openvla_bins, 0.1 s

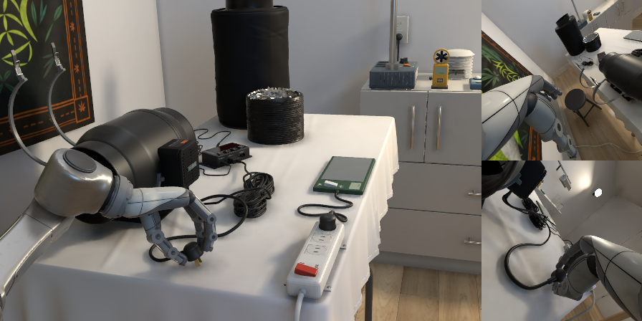R -80 144 913, 45 85 28, 77 -53 35, 26, tips 15 27 134, 25 70 135, 6 68 135, -11 68 131. L -583 -252 1017, 5 95 31, -33 30 -89, 104, tips 9 10 133, 25 -112 135, 6 -113 135, -11 -113 131. Camera 1184, -5 -95 -31

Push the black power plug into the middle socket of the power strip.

128 128 128 128 128 128 48 128 128 128 128 127 128 128 128 128 128 127 128 128 128 128 128 128 128 255 128 128 128 128 128 128 128 128 128 128 128 128
